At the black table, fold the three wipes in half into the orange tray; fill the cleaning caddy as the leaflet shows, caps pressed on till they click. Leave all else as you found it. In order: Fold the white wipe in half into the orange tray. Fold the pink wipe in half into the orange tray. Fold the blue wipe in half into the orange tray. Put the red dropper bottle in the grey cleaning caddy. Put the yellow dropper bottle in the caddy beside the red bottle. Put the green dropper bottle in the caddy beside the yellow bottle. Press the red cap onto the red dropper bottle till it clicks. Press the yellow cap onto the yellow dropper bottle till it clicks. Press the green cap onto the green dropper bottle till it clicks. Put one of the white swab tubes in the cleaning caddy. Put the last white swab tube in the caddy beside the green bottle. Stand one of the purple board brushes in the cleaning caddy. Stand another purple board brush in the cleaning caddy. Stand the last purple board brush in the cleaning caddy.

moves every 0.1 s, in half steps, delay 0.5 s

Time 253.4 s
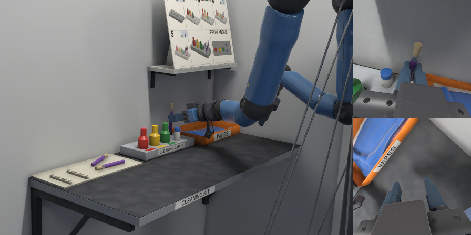C512 R582610745467591527592524530050e648580668 L500608738418529550552500585012e564572633

L500510500
L500510500
L500510500
L500508500
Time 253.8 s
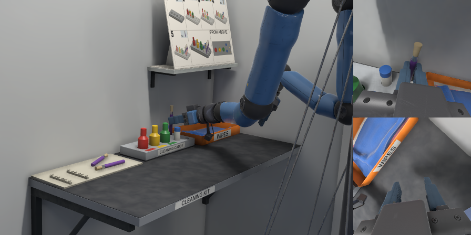C512 R582610745467591527592524530050e648580668 L500611738418529550552500585012e564571633

L500508500
hold
hold
hold
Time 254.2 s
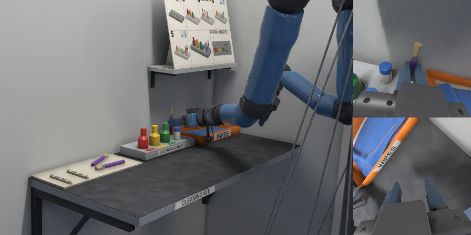C512 R582610745467591527592524530050e648580668 L500613738418529550552500585012e564571634

L500500500500500500510
hold
hold
hold
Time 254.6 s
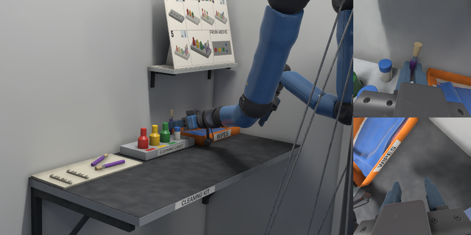C512 R582610745467591527592524530050e648580668 L500615738418529550552500585012e564571635

hold
hold
L514490493
L528480485
L538474475500498498500
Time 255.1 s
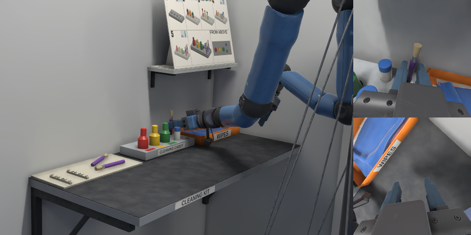C512 R582610745467591527592524530050e648580668 L500615738418529550552500585022e564571635

L546470465501496494500
L553472454502494490500
L553476444503490486503
L543478442504486482500
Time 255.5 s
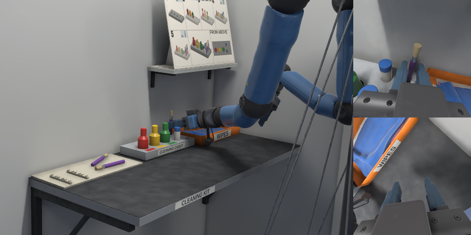C512 R582611745467591527592524530050e648580669 L502613737418529550552500585022e565572632

L531482441505484478500
L508486440503482474500
L489490438504482472500
L474492431506480471500
